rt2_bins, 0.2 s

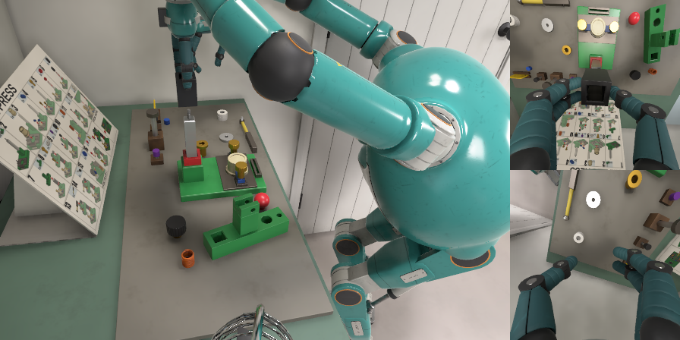R 605 -72 207, 0 -1 -100, 65 76 0, 51, tips 0 -35 145, 12 34 146, -12 34 146. L 555 203 287, 0 -1 -100, -43 90 -1, 35, tips 0 27 145, 12 -25 146, -12 -25 146. Base. Camera 279 871 599, 14 -78 -61, -97 -22 5

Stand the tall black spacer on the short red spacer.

0 128 128 128 128 128 128 151 128 128 128 128 128 128 128 128 128 128 127 122 128 128 128 215 128 128 128 128 128 128 128 128 128 128 128 128
